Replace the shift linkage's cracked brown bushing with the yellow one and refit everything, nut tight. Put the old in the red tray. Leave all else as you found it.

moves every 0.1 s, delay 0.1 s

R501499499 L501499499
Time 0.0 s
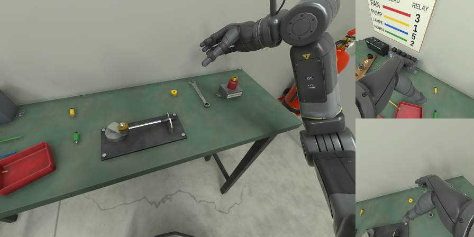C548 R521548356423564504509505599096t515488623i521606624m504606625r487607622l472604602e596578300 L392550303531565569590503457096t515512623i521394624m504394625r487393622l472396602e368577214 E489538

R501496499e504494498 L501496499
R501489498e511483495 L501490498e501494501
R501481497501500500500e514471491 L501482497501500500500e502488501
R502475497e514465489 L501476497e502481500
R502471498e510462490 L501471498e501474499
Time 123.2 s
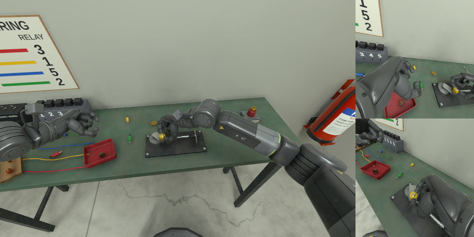C546 R486621341457586474447499585009t518530607i518562608m506545563r490543556l478542551e588592295 L432600338573565523530500405016t517475606i517431608m506456574r490460566l478460559e363553239 E502545

R501503499t500504498i501494497 L508502506501506504500t500501500i500499499
R501502499t500501500i500499500 L516505513503512508500
Rt500499500i500501500 L521506517504515511500
R501500500t500498500i500502500 L520506517504515512500
Rt500497501i500503500 L520505516504515512500e507497534
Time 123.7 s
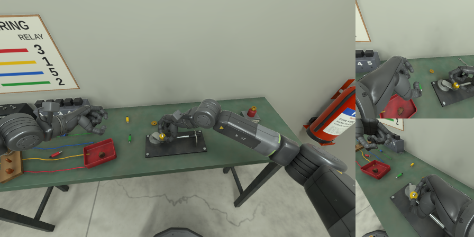C546 R486621340457586473447500585010t518529607i518563608m506545563r490543556l478542551e588592295 L438603343568572514514507401018t517476606i517430607m506456574r490460566l478460559e364554247 E502545

R501498499t500496501i500503500 L521505516504516512500e509494535
R501497499t499496500i499503500 L521505516504516512500e510493534
R500496499t500499499i500503500m500499505r500500503l501498503 L521506515504516512500
R499496498m500498507r500499504l500499503 L520506515505515511500
R497494496i500501499m500498507r500498507l501498505 L521506515505516511500
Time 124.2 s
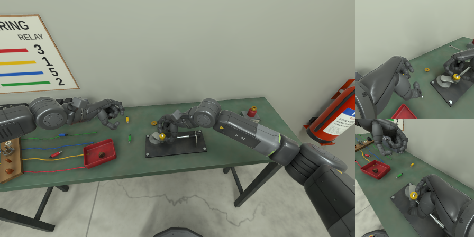C546 R486620340458587473447500585016t517525607i517568608m506545565r490542558l478541553e588592295 L448607351554584502483513402018t517476606i517430607m506456574r490460566l478460559e369552265 E502545

R498494497i500500499m500500506r500499504l500499502 L521506515504516512500
R500494499m500500505r500501503l500500502 L521506515504516512500
R502496499r500500502l500500502 L521506515505515512500
Rr500500502 L521506514505515512500
L522506514504516512500
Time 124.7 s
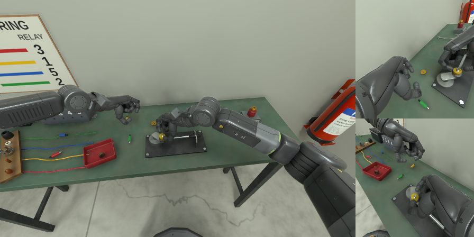C546 R485618340458587473447500585015t517526606i517568607m506543574r490541564l478540557e588591295 L458611359535594496454514412018t517476606i517430607m506456574r490460566l478460559e378551281 E502545

Rr500500502l500500501 L521507514504516511500
Rl500500501 L521507514505515511500
Rr500499501 L520508513505515511500
Rr500499501l501500501 L520511512504516512500e528500525
L517514511504515512500
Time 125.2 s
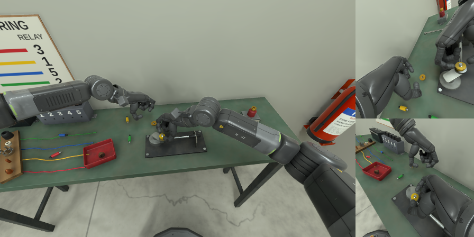C546 R485618339458587473447500585015t517526606i517568607m506543574r490541566l478540559e588591295 L467616366514599496429508430018t517476606i517430607m506456574r490460566l478460559e390552295 E502545

L514518509504514510500
Rl500499501 L511522505503511508500
L506523502502507505500
L503518501
L501510500
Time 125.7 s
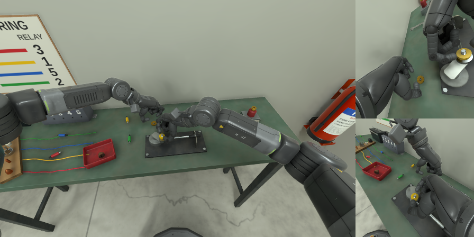C546 R485618339458586473447500585015t517526606i517568607m506543574r490540566l478539560e587591295 L472626370499600499416499445018t517476606i517430607m506456574r490460566l478460559e401556303 E502545

hold
L500499499
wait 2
Rt500505500i500495500 L500504499t500501500i500499500
L500509499
R500499499 L501512499501499500500
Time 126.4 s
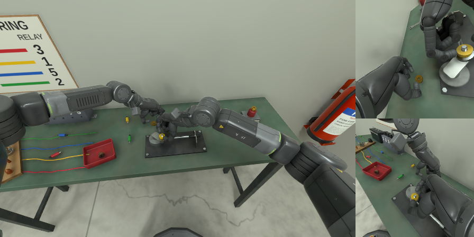C546 R485618339458586473447500585013t517527606i517567607m506543574r490540566l478539560e588591295 L472629370500600500416499445018t517476606i517430607m506456574r490460566l478460559e401558303 E502545

Rt500502500i501495500 L501512499
Ri501495500 L501511498
Rt500502500 L500509499
R500500499t500503500i500498500 L500506499
Rt500504500 Le502499501
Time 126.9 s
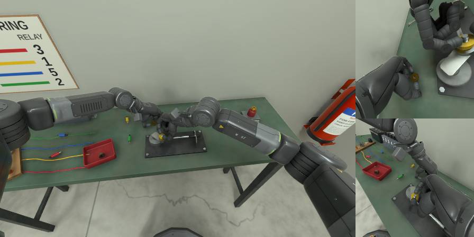C546 R485618339458586473447500585005t517532607i519559608m506543574r490540566l478539560e587591295 L472635370500600500417500444019t517477606i517429607m506456574r490460566l478460559e402562303 E502545

R500502499t501504498i501495498m500500499r500500499l501500499
R500503498t500500499i499500500m500500501l501500500
R500505498t500502498i500496498m499500500l500500499
R500506498t500506498i501494498m500500497r500500497l500500497
R500508499t500507497i501494497l501500497
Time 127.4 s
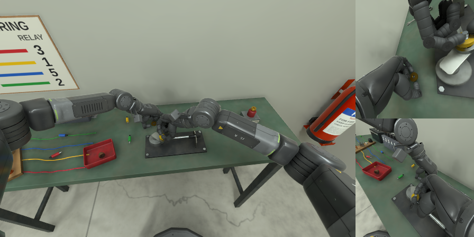C546 R484619340457586474447499585000t518535605i519557606m506543574r490540566l479539559e587591295 L472636370500600500417500444019t517477606i517429607m506456574r490460566l478460559e403562304 E502545

R501510498t500506498i501494498m500500497r500500497l501501497
R501512498t500504499i501496500m500500497r500500497l501501497
R501514498i500497501m500500497
R501516498t499503500i500498501m500500497r500500497l500500498
R501517498t498502500i499499501m500500497r500500497l500500498
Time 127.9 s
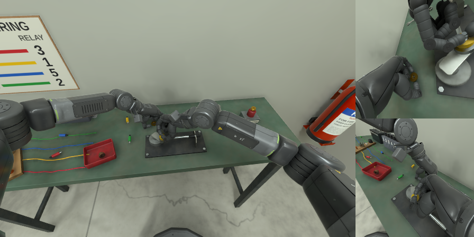C546 R484620340456586474447498585000t519536604i520555605m506543569r490540561l479540555e587592296 L472636371500600500417500444019t517477606i517429607m506456574r490460566l478460559e403562304 E502545

R502517498t498500501i499500501m500500497r500501498l500501498
R502518498t498500502i499501502m500501499l500501500
Rm500501501r500502501
Rt498501502i500499502r500501501
Rt498502501i500498501m500500499r499501499l500500499
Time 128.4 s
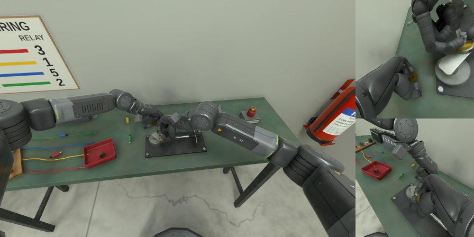C546 R484622340456586475446498584000t520537603i519555604m506544566r490541559l479541553e587593295 L472636371500600500417500444019t517477606i517429607m506456574r490460566l478460559e403562305 E502545

Rm500500498r499501498l500501498
Rm500500497
Rm500501498r500501498
Rl500500499
L500500502
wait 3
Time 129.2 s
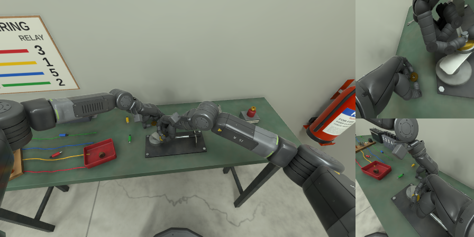C546 R484622340456586475446498584000t520537603i519555604m506545563r490543556l478542551e587593295 L472636371500600500417500444019t517477606i517429607m506456574r490460566l478460559e403562305 E502545

R502517498
R502518498
R502520498
R502521498t498503501m500500499
Ri500497501
Rt498504501i500496501
Rt498505500
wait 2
R502517498t499502500i500498500 Lt501495500i501505500
R502513498t500500501i500499500
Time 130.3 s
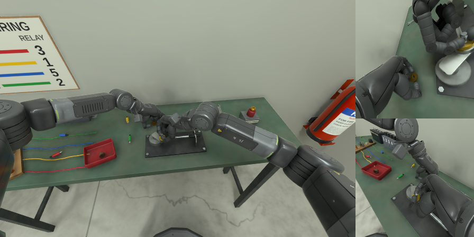C546 R484622341456586475446497584000t520537603i519555604m506545562r490543556l478542551e587593296 L472636371500600501417500444019t517477606i517429607m506456574r490460566l478460559e403562305 E502545

R502509498t500499500i500501500
R502505498t500498501i500502501 Li500504500
R502500499 Lt500502500i500501500
R502496499 Lt500500499i500503499m500500498r500500498l501500498
R502493499t499499500 Lm500500497r500500497
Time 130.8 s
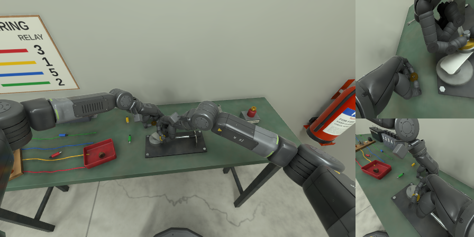C546 R484622340457587474446499584000t521536603i520556603m506545562r490543556l478542551e587592295 L472636371500600500417500444013t518473606i518434608m506456574r490460566l478460559e403562304 E502545

R502489499 Lt500496499i500504499m500500497l501500497
R502487499t499500500i499501500m500499502r500499501l500499501 Lm500500497r500500497
R503486500500501501500 Lm500500497r500500497l500500498
R506481500500506502500t499499502i499502502m500499505r500499502l501499504 Lt500496499i501504499m500500497r500500497l500500498
R512475499500511504500t499498502i500503502m500499507r500499506l501499503 Lm500500497r500500497l500500498
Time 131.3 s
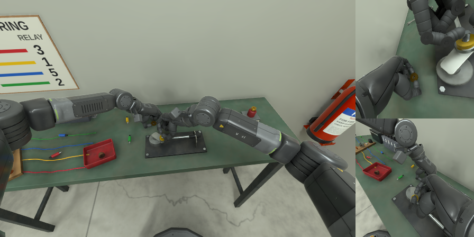C546 R485617340457586473447500585001t520535603i519558604m506544564r490542557l478541552e588590296 L472636370500600500417500444012t517472606i518435607m506456570r490460562l479460556e403562304 E502545

R522476498500515506500t498498503i499503503m500499507r500499506l501498503e521503487 Lm500500497l500499498
R532481498499517507500m500500502l501499504e528507480 Lm500500497r500499498l500499498
R538489498499518507500m500500504r500500502 L501498499
R541492498499518507500m500500502r500500502l500501503 L501497499
R540493498499518507500r500500502l500500502 L501495499m500499499r499499499
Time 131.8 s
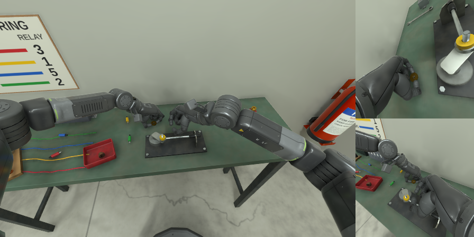C546 R497607340443581486471496596004t518533606i518561608m506543571r490541564l479539557e599591288 L472636370500600500417500444011t517472606i518435608m506456565r490459558l479459553e403561304 E502545

R540494498499518507500m500501502 L500491499
R539494498499518507500 L500482499
R540494498499518507500 L500471499
R540494498500518507500 L501459498e494478497
R539494498500517507500 L502453494e493473496
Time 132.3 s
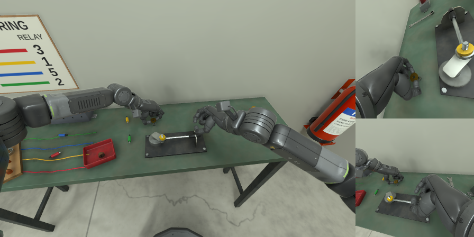C546 R517603340432573506504496600005t517533606i518562608m507544574r490541566l479539559e614592273 L472629370500600500417500444012t517472606i518435608m506455564r490458558l478459553e401558303 E502545

R537494498499517506500 L509460480
R535495498499516506500 L516474466
R529495498499513505500 L520487457
R521496498500510504500 L521495456
R511498499 L519500459e497489497
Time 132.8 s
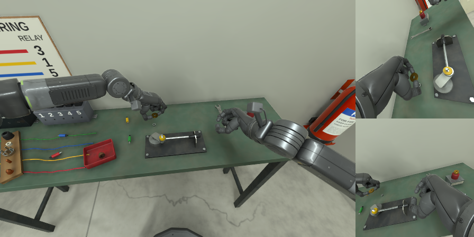C546 R535601341429565525533499595005t517533606i518562608m507544574r490541566l479539559e623590259 L477613359500600501417500444012t517472606i518435608m506455564r490458558l478459553e397547301 E502545

R503499500500502500500 L517502466
L511506477
L507508486
L502506493
hold
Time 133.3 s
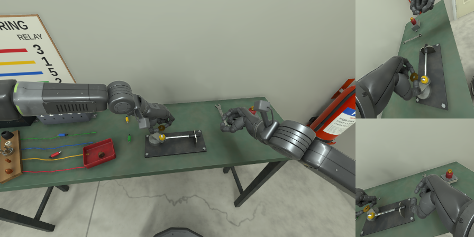C546 R538600341429564529537500593005t517533606i518562608m507544574r490541566l479539559e624589257 L485615344500600501417500444012t517472606i518435608m506455564r490458558l478459553e396544300 E502545

hold
hold
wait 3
R499499499 L499499498
hold
hold
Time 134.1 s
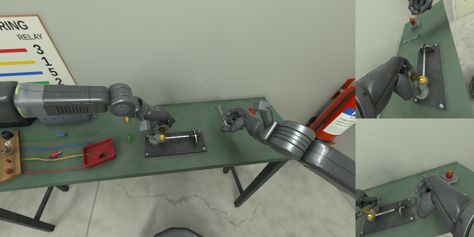C546 R538600341429564529537500593005t517533606i518562608m507544574r490541566l479539559e624589257 L485615343500600500417500444012t517472606i518435608m506455564r490458558l478459553e396544300 E502545

R499499499
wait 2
L499501495
L499504492
L499505492
L500505495
L500504497
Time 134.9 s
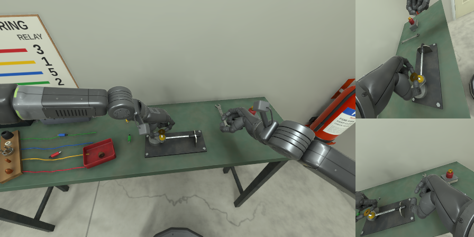C546 R538600341429564529537500593005t517533606i518562608m507544574r490541566l479539559e624590257 L485617341500600500417500444011t517472606i518435608m506455564r490458558l478459553e395545299 E502545

L500503498
L499503499
L499504500
L499505500
L500506499
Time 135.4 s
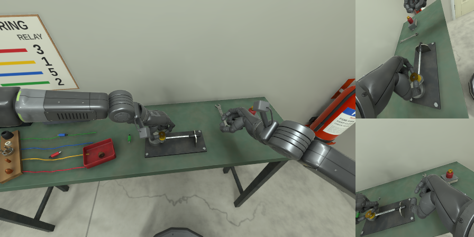C546 R538600341429564529537500593005t517533606i518562608m507544574r490541566l479539559e624590257 L485619341500600500417500444011t517472606i518435608m506455564r490458558l478459553e395547300 E502545

L500506499
L500504500
L500502500
hold
L500500499
